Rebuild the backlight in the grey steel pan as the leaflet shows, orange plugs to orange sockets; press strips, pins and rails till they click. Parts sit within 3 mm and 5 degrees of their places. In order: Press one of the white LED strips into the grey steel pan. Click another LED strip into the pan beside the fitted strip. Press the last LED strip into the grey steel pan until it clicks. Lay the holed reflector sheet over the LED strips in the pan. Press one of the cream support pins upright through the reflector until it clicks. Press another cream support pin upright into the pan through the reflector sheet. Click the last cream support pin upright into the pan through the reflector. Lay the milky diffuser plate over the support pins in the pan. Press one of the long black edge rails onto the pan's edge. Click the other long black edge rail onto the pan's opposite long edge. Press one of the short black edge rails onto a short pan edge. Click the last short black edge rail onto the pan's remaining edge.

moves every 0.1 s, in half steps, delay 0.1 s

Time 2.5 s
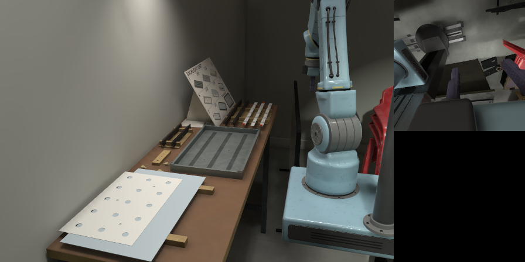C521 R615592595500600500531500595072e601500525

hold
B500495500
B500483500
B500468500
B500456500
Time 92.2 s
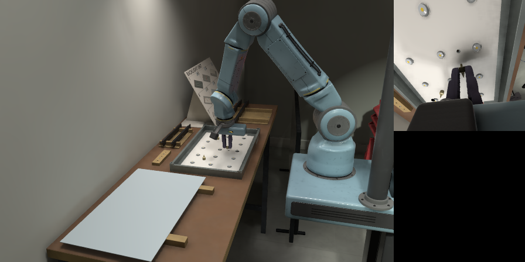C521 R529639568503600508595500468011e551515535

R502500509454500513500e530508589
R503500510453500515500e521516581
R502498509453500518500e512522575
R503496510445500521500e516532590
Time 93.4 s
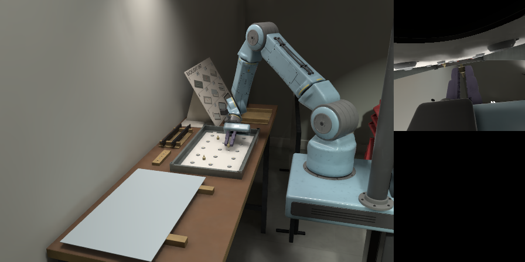C521 R530640575473555421595500468011e564537588

hold
hold
hold
R500504500
R498510501
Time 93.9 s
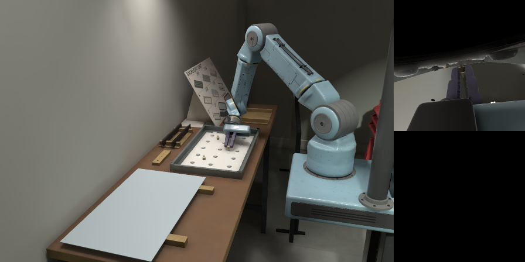C521 R530641575473555421595500468011e564538589

R498510501
R500506500
R500506500
R500506500
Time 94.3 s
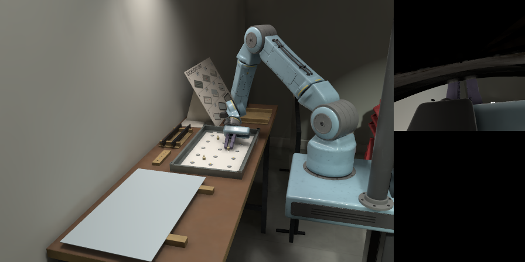C521 R530642575473555421595500468011e564539589

hold
R499502498500500500505
hold
R497502500504500499500
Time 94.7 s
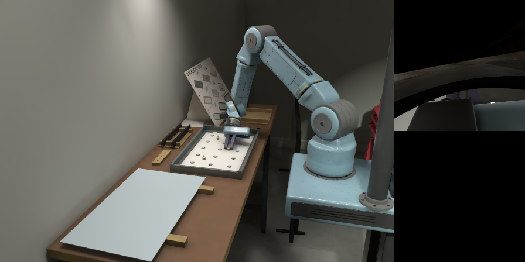C521 R530643575473555421595500468014e563540590

R497500500521500494500
R496498498541500487500
R496496498559500481500
R497492500570500475500
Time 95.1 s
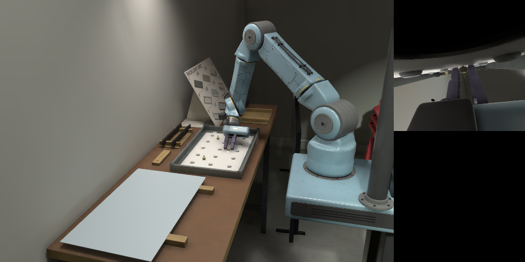C521 R529643575478572435595500468016e559530576

R499492498570500475500
R500492497568500476500e482448389
R506494501561500480500e484464403
R508496504553500483500
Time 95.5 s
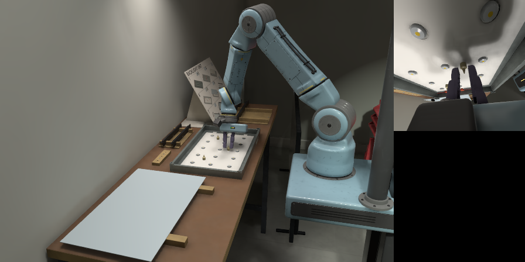C521 R529642574492596474595499468016e555520557

R504498502534500488500e477494434
R501498502515500496500
hold
hold
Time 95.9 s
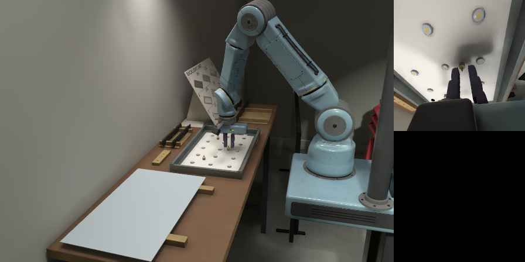C521 R530641575500600500595500468016e551517543

hold
hold
R500502500502500499500
R502504499502500499493
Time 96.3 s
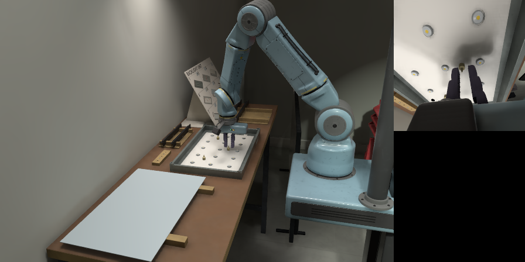C521 R530641575500600500595500468016e551518543

R502504499
R500504500
R500506500
R500508500
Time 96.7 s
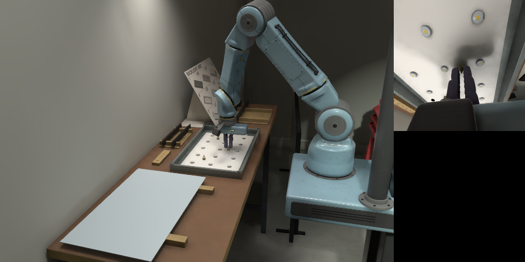C521 R530642575500600500595500468008e551518543

R500508500
R500514500
R500520500
R500526500
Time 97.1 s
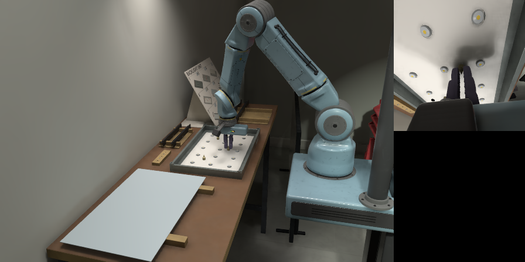C521 R530643575500600501595500468008e550518544

hold
hold
R500502500
R500480500499504498508
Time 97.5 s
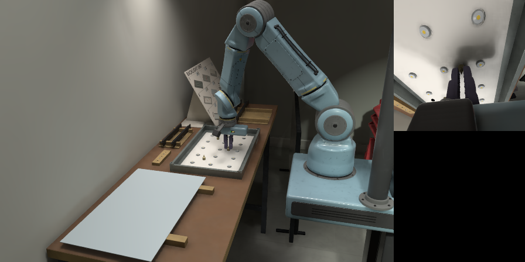C521 R531643575500600501595500468008e550518544

R502464499497522493500
R503458497493546485500
R503458497485568478500
R505454503478584476500
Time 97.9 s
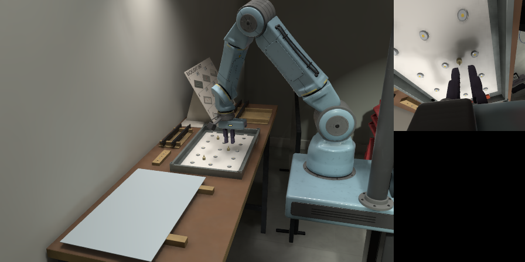C521 R531636575508600495584491447016e550517537

R507462518474590477500
R506474533469592481500
R509486549466592486500
R509492559464592493500
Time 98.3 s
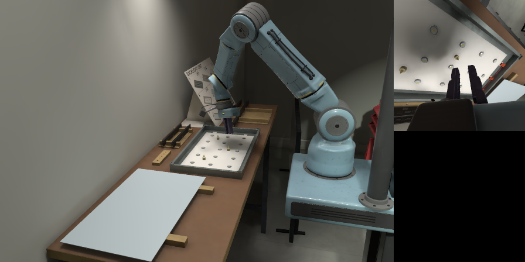C521 R532628579511594467530465411016e546521540

R507496563464592500500
R503494564465592508500
R503494567467592513500
R502494570469592519500
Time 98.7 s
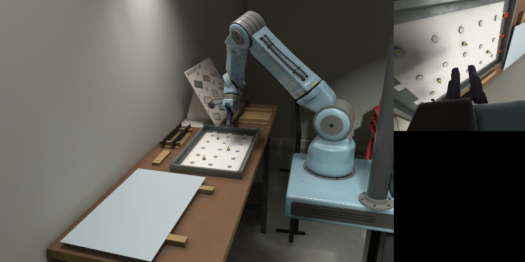C521 R533627593478581446470442425016e547528560

R504496569472592525500
R508498568477590529500
R516506564482592532500
R524512558489592534500
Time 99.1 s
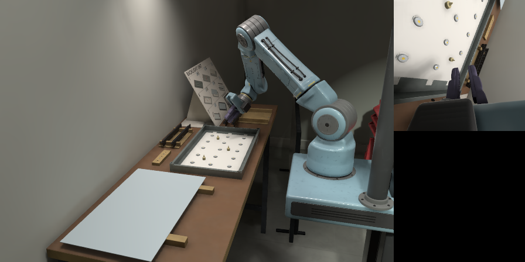C521 R535626610426559468445419477016e555533577

R533520548495590535500
R538526538499586534500
R538524528504570527500
R531520519507550518500
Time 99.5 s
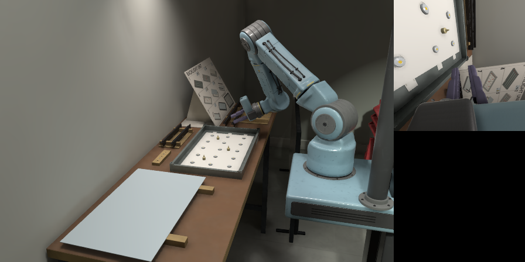C521 R542630619410540515460408507016e558537583

R518512509505526509500
hold
R500500497500502500500
R499500498
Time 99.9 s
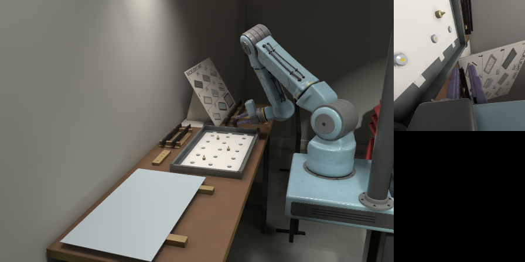C521 R545632621411534531468406511016e559541588

hold
hold
B500504500
B500509500
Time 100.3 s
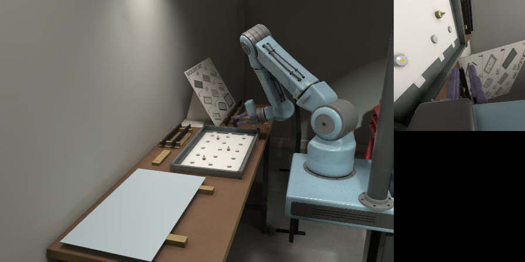C521 R545632621412534531468406511016e559541587

B500516500
B500523500
B500529500
B500534500
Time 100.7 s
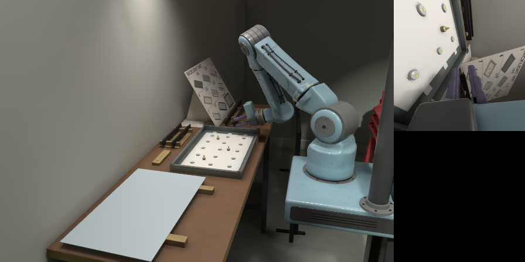C521 R542632613411534531467406511016e557541581

B500540500
B500545500
B500550500
B499554500
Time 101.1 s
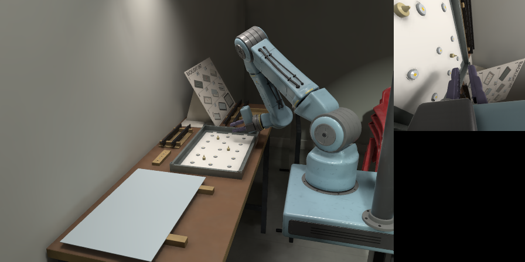C521 R537632596411534531467406511016e552541565

B499558500
B500562500
B500564501
B500566501
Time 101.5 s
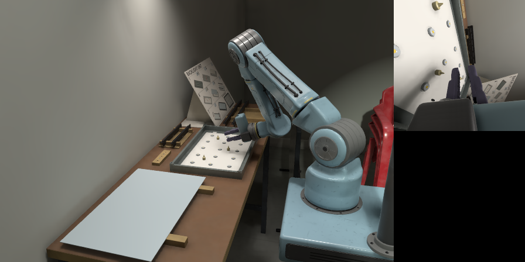C521 R529632570411534531467406511016e544541541

B500568500
B500569500
B500569500
B500570500
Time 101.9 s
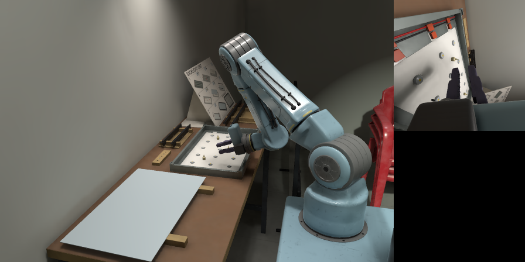C521 R519632542411534531467406511016e534541512

B500569500
B500568500
B500565500
B500562500
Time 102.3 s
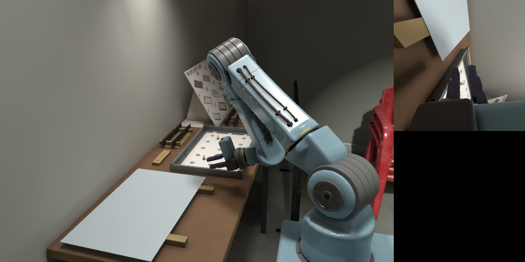C521 R508632509411534531467406511016e522541476

B500558500
B499555500
B499552500
B501547500
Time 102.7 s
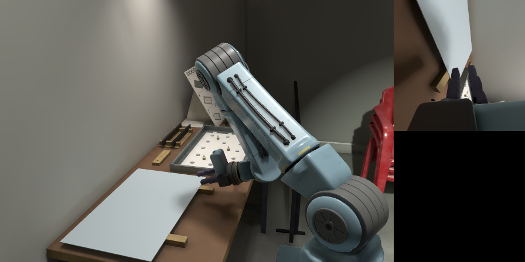C521 R502632488411534531467406511016e517541458

B501542500
B499536501
B499530500
B500524500
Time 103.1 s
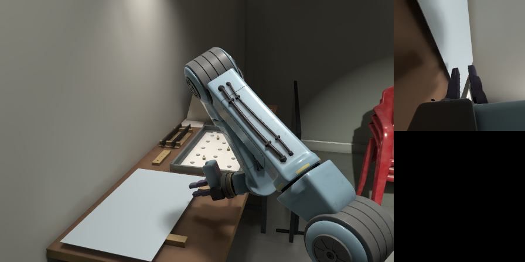C521 R496632471411534531467406511016e511541440

B500518500
B500512500
hold
hold
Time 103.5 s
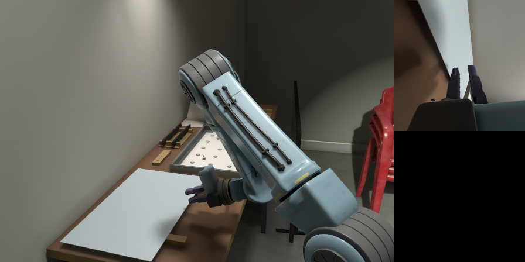C521 R494632465411534531467406511016e508541432

hold
hold
hold
hold
R499520498499500498500
